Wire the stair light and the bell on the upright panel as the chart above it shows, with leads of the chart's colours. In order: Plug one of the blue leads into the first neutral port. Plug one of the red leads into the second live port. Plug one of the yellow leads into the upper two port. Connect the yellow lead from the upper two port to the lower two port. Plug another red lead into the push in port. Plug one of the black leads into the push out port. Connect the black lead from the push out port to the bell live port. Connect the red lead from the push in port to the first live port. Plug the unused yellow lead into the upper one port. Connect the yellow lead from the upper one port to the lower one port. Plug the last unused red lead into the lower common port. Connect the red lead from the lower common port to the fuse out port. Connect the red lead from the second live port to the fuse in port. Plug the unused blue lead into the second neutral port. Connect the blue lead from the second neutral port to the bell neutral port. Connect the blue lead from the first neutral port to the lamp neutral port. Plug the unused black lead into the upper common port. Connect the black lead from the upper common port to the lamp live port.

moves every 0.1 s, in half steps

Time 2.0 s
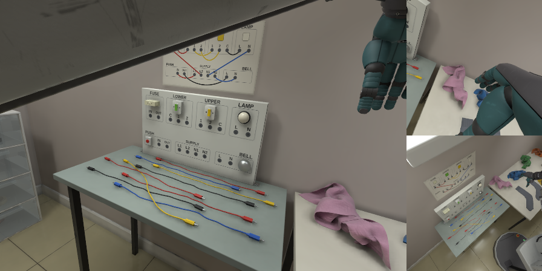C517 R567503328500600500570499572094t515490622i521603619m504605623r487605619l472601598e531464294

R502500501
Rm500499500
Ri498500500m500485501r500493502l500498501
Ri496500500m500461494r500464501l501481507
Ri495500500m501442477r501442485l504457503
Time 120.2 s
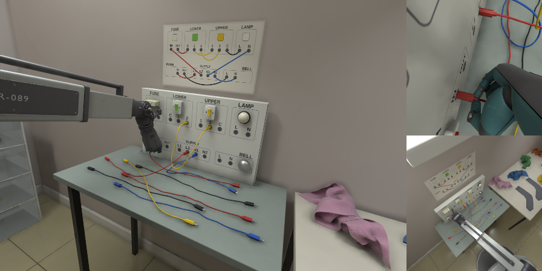C517 R443586468474570567563564457000t515541602i520554602m507533570r492528565l484531557e428531421

R500496492t503506498i501493496m500500503r500501501l500500502
R500496492t502497502i499503500m500501506r500501506l500501508
R502496491t500492501i498511502m500501512l499501509
R502492485t500490502i498512502m500503513r499502510l499502512
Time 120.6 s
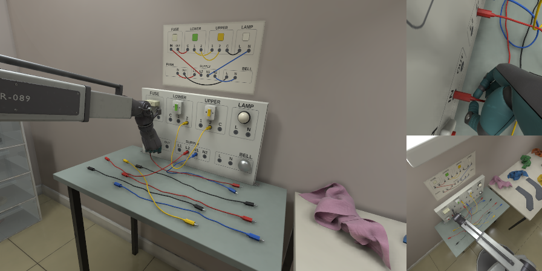C517 R443585467474570566563564457000t517536604i519560604m507533579r492529572l483531563e428530420

R501490481t501490502l499501508
R507494475t501495500i500503500m499503506
R513498471
R507496475499494498500t500500499l500501502
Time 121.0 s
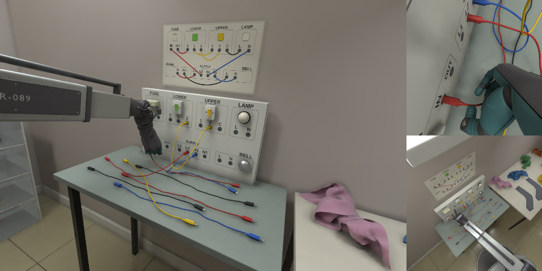C517 R444584461474570566564564457007t518529604i518566605m506536587r491531578l482532570e429529415

R500492479501488496500
R496492480502480491500
R498494480501474489500
R500496479501470489500
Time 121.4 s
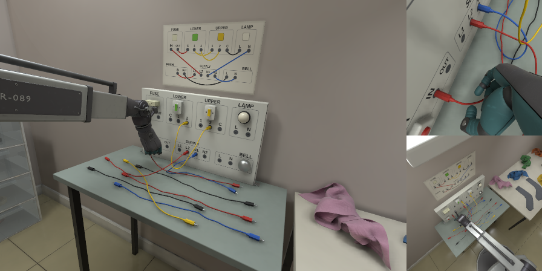C517 R443583457468572562574560469007t518529604i518566605m506537587r491531578l481532570e428528409

R501498481502466487500
R501500481502464487500
R501500481502464487500
R503502482502464487500
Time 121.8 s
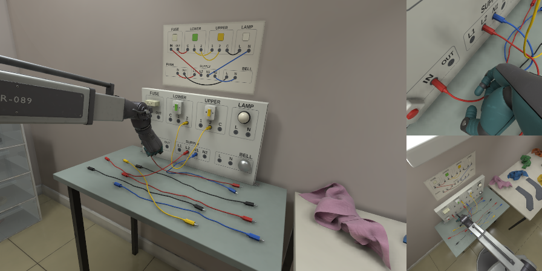C517 R442583452460575553585552492007t518529604i518566605m506537587r491531578l481532570e429529402

R503504482502466485500
R503504482502466485500
R504504484502464487500
R504504484502464487500
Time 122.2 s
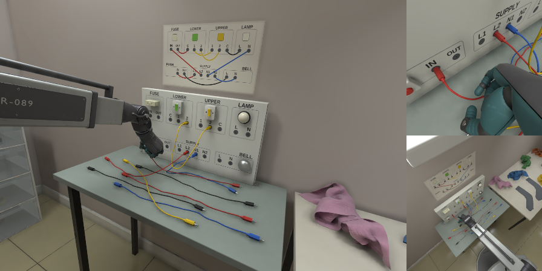C517 R442584448455579543589542517007t518529604i518566605m506537587r491531578l481532570e430530397

R504504484502464487500
R504506486502464487500
R504508486502466487500
R504508486502466487500
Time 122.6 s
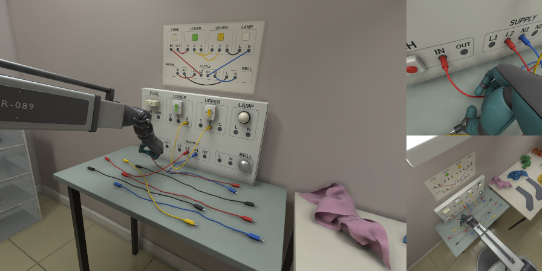C517 R443586445454583532586532541007t518529604i518566605m506537587r491531578l481532570e432532393

R504508486502464487500
R505508488502464485500
R503510489502464485500
R503510489502464487500
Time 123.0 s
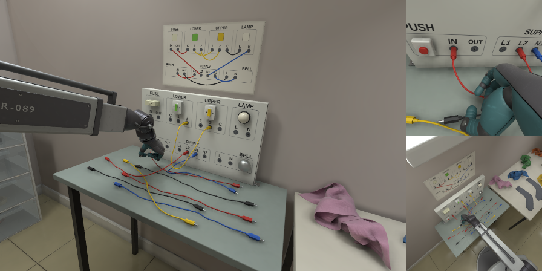C517 R443588442456587521574522564007t518529604i518566605m506537587r491531578l481532570e435534390

R501510489502464487500
R502512491502464487500
R500514492502466487500
R498514494502466487500
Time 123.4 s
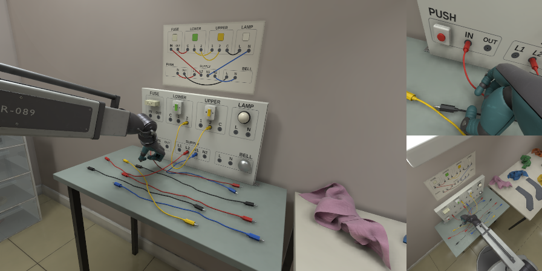C517 R443591440461592512557514581007t518529604i518566605m506537587r491531578l481532570e438536388

R498516494502466487500
R497516497501470489500
R496514499500476492500
R496514501500484494500
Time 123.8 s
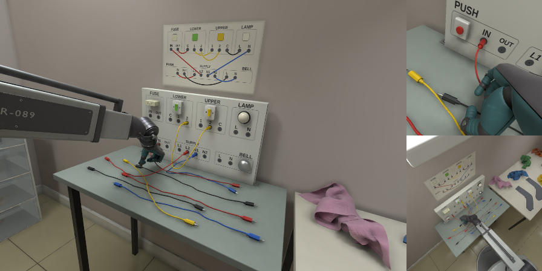C517 R442594439467594505539509591007t518529604i518566605m506537587r491531578l481532570e439539389

R496512501501490496500
R498508501
R500502500
hold
hold
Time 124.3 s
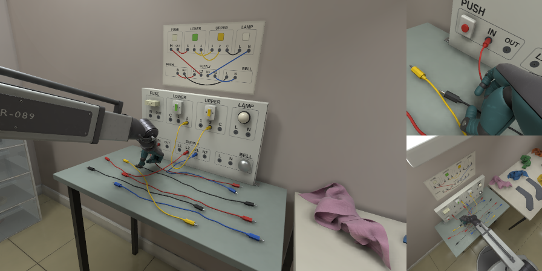C517 R441596439468595504537508593007t518529604i518566605m506537587r491531578l481532570e439540389

R493502504
R483506507
R476510511
R472514512
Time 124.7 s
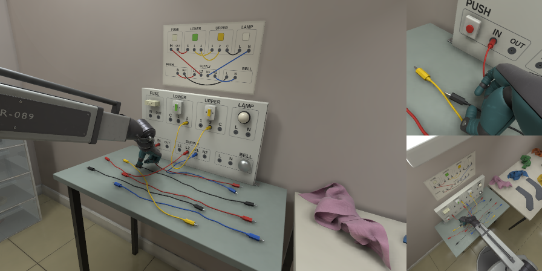C517 R438597441468595504537508593007t518529604i518566605m506537587r491531578l481532570e436541390

R476520511
R483522507
R491518505
R496512501
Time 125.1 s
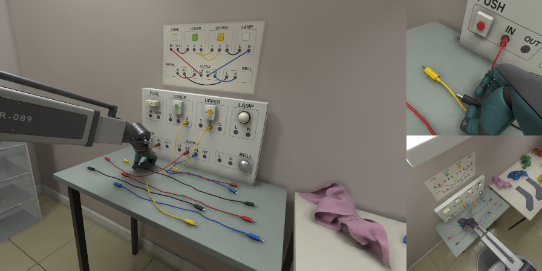C517 R434601443468595504537508593007t518529604i518566605m506537587r491531578l481532570e433545392

hold
hold
hold
R502508501
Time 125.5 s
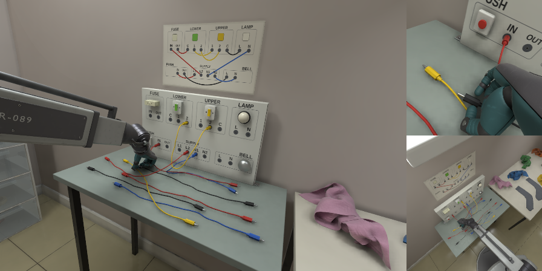C517 R433602443468595504537508593007t518529604i518566605m506537587r491531578l481532570e432546392

R502514501502502499500t500502500i500499500
R502512499t500505500i500496500
R502512499500500500500t499500500
Ri500497501
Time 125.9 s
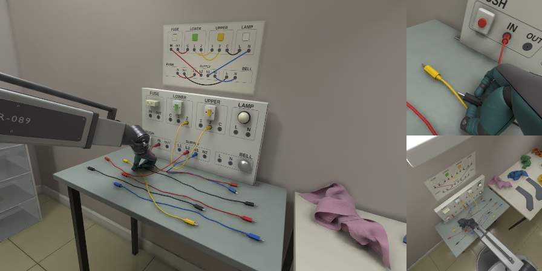C517 R433603443469595505538507592004t518530603i519562603m506537587r491531578l481532570e432547392

Rt499499501i500497501
Ri500497501
Ri500497500
Ri500496500
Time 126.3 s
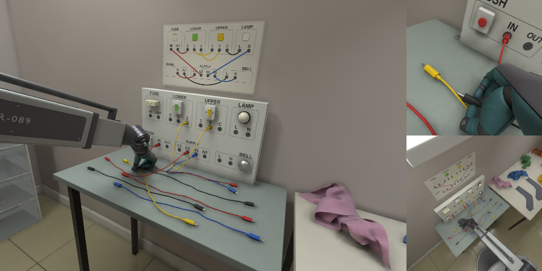C517 R433603443469595505538508592003t519529603i519557603m506537587r491531578l481532570e432547392

hold
Ri501496500
Rt499501501i500499500l501500500
Rt499505500i501497498m500499497r500499497l501499498
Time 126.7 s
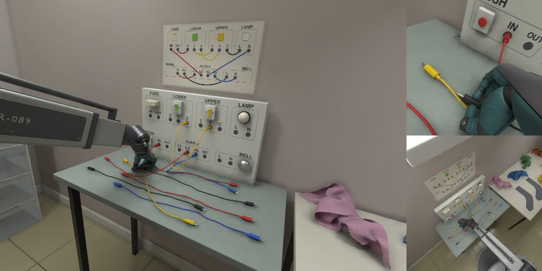C517 R433603443468595505538508592001t519530603i520554603m506537587r491531578l482532570e432547392

Rt499508498i501494496m501498496r500499496l502499496
Rt499508498i501493495m501498496
Rt499507498i501492495m500498496r500499496l502500496
Rt499507498i502491495m500498496r500499496l502499496
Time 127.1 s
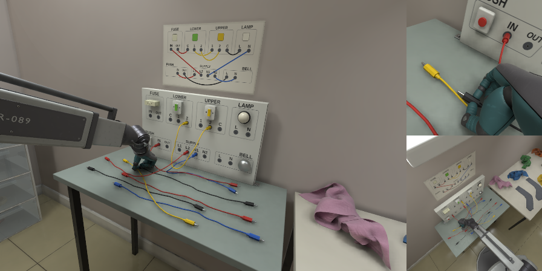C517 R433603442468595505537508592000t520534603i519556603m507535583r491530575l483531566e432547392

R503502503500500500500t499506497m500498496r500499496
R502496501m500499496r500499496l501499496
R501490502t498506496i502489494m500499496r500499496l500499496
R502484499500502500500t499506496m500499496r500499496
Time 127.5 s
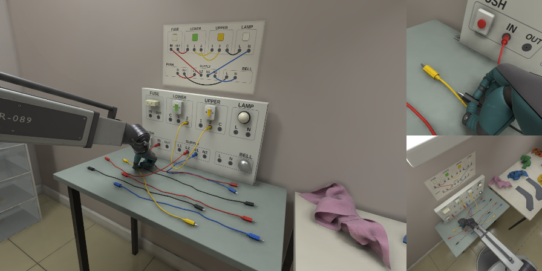C517 R433602443469595505537508592000t519535605i520556604m507533578r491529571l484530561e432545392

R501480498501506502500t499507495m500499496r500499496l500500498
R503478497501510502500i501489493m500499496r500500496l501501498
R505480495501518502500
R504480493501526504500m500500497r500500496l500501499
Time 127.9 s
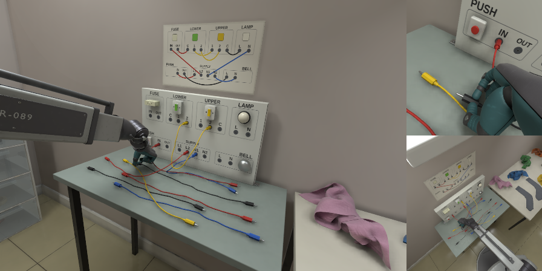C517 R434597442468594507545508589000t518535605i520555604m507532573r492528567l484530558e431542390

R506482492502532506500
R508484491502534506500
R508486491502536506500t500508494m500501498r500501497
R510486493502536506500
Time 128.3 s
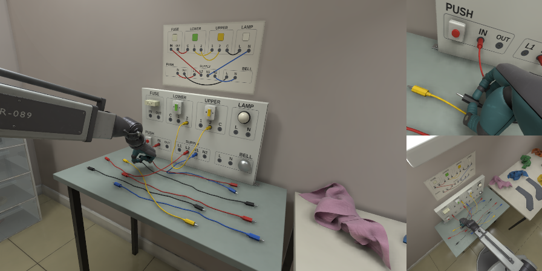C517 R435593441467593517566510575000t518535606i520555604m507532571r492528565l483531557e426539387

R511488495502536506500
R514490498501536504500
R515490500501536504500
R515490502502536506500
